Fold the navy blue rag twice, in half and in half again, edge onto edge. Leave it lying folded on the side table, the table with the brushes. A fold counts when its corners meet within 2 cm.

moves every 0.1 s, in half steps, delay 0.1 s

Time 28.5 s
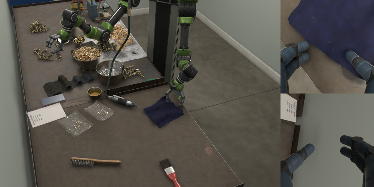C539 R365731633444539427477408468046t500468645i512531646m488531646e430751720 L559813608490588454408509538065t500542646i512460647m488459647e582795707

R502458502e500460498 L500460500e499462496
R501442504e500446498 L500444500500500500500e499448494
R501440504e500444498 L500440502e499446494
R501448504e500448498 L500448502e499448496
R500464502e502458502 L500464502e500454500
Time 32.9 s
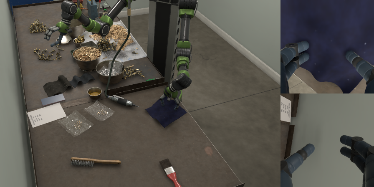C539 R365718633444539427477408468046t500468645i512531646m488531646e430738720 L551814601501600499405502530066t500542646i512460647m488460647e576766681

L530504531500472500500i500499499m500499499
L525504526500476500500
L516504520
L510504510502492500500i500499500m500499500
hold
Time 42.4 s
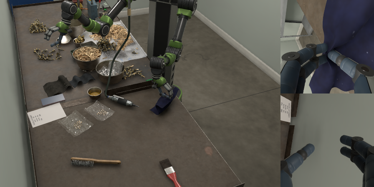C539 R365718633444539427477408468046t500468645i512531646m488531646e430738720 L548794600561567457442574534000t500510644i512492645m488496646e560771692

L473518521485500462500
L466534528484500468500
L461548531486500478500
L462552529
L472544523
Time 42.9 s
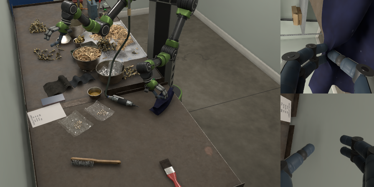C539 R365718633444539427477408468046t500468645i512531646m488531646e430738720 L541800605575545452462589525000t500509644i512492645m488496647e553773698

L486526515
L495510507500502500500
hold
hold
hold
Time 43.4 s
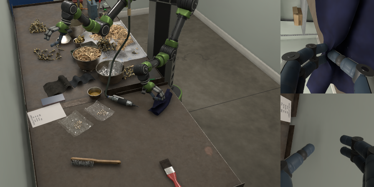C539 R365718633444539427477408468046t500468645i512531646m488531646e430738720 L538805607575544451463590524000t500509644i512492645m488496647e552774701

L495504505503496508500
L488510510507494515500
L486514511512494520500
L488514510514494524500
L493514505517496526500
L497514505515498526500
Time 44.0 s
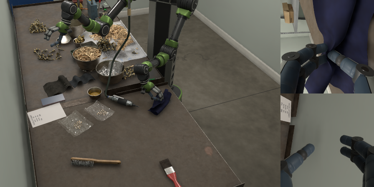C539 R365718633444539427476408468046t500468645i512531646m488531646e430738720 L535807609572554456453584528000t500509644i512492645m488496647e552773699

L500514502514500524500
L500512502512500522500
L502506502509500515500
hold
hold
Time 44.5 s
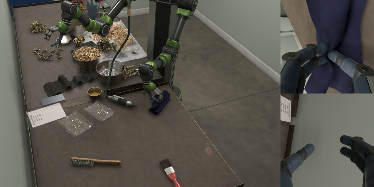C539 R365718633444539427477408468046t500468645i512531646m488531646e430738720 L534811609561570463440571536000t500509644i512493644m488496647e555773697

hold
L500500502
L496500501
L492502499
L490504500
L492506501500502500500
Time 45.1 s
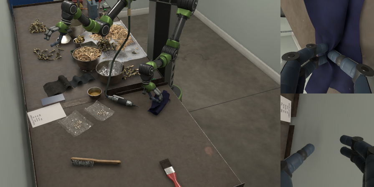C539 R365718633444539427477408468046t500468645i512531646m488531646e430738720 L533811609561571464439571536000t500509644i512493644m488496647e554772697

L494508501
L498512500
L500514500
L502512502
L502506502
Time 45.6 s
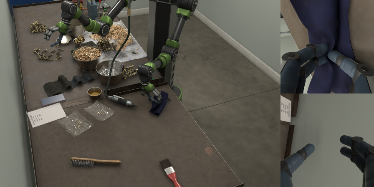C539 R365718633444539427477408468046t500468645i512531646m488531646e430738720 L532813609561570463440571537000t500509644i512493644m488496647e554772697

L502498502
hold
hold
hold
hold
hold
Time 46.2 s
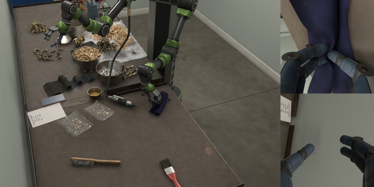C539 R365718633444539427477408468046t500468645i512531646m488531646e430738720 L532813609561571463440571537000t500509644i512493644m488496647e554772697

L505500503500502500500
L511502506500510500500
L518504509500520500500
L525504514500526500500
L529506515500530500500
L531506515500532500500
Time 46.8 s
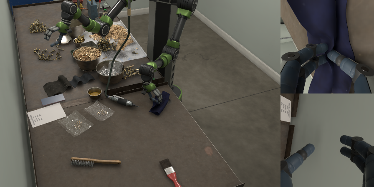C539 R365718633444539427476408469046t500468645i512531646m488531646e430738720 L534813610557570457443571542000t500509644i512492644m488496647e556775700

L531504515502534500500
L533504515502534500500
L533504515500534500500
L533506515500534500500
L533506517500534500500
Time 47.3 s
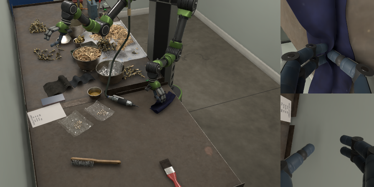C539 R365718633445539427476408468046t500468645i512531646m488531646e430738720 L540813613544571445455571555000t500509644i512492644m488496646e563781708

L531504517502534500500
L533504515502534498500
L533504515500534498500
L533504515500534500500
L533504515500534500500
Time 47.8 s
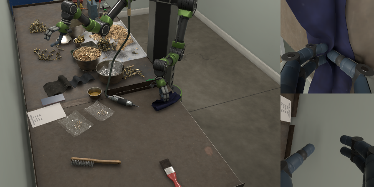C539 R365718633444539427476408468046t500468645i512531646m488531646e430738720 L545814615528571435471571565000t500509644i512492644m488496646e570785716

L531504515500534500500
L531504515500534498500
L531504513500532498500
L528504511502530500500
L524504510502524500500
